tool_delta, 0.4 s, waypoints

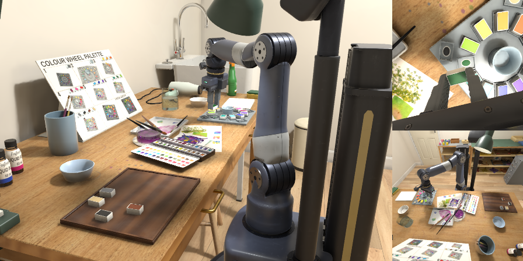R 66 333 1309, -4 99 14, 64 -8 77, 29. Base. Camera 402, 0 32 95, 100 1 0

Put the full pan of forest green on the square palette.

R502521524497500520491 B500500500
